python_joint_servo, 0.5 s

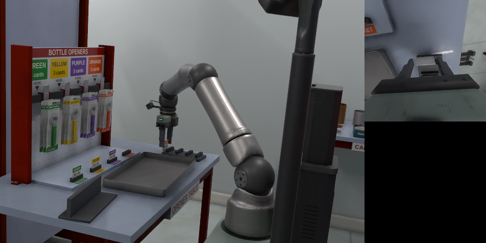R joints 34 44 -18 68 13 70 -49, 494 -446 829, 0 -1 -100, -5 -100 1, 62. Torso joints 340. Base. Camera -155 1239 1279, 32 -93 -19, -94 -34 7
arm.servo_j([0.601, 0.764, -0.313, 1.188, 0.223, 1.218, -0.860])
arm.gripper.move(0.062)
torso.move(0.340)
base.move(0.000, 0.000, 0.000)

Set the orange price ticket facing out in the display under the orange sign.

arm.servo_j([0.601, 0.767, -0.313, 1.175, 0.221, 1.235, -0.857])
arm.gripper.move(0.039)
